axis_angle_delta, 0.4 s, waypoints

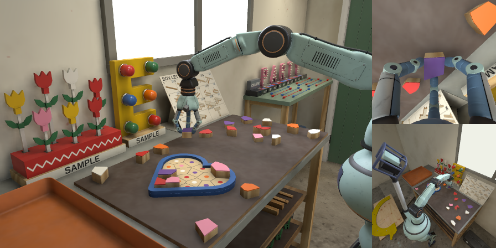R 667 123 84, 3 1 -100, 100 9 3, 41, tips 0 -29 147, 26 15 146, -24 14 146. Base. Camera -68 1015 481, 61 -73 -31, -77 -64 -2

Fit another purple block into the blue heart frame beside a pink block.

position: -10.7 11.0 0.9; rotation: -0.03 0.03 1.00 28.8; gripper: 2.7; thumb: 0.0 0.6 -0.2; index: -0.6 -0.5 -0.2; middle: 0.5 -0.3 -0.2
base: 0.0 0.0 0.0
